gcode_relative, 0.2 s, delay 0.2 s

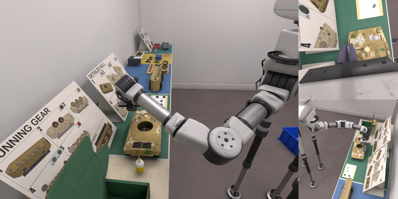R 813 -64 99, 5 -58 -81, -100 -7 -1, 8. Camera 659 581 528, 10 -86 -50, -99 -9 -4

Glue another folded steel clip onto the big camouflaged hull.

G91 G1 X1.6 Y6.9 Z0.6 A0.0 B0.0 C-0.3 S0.0
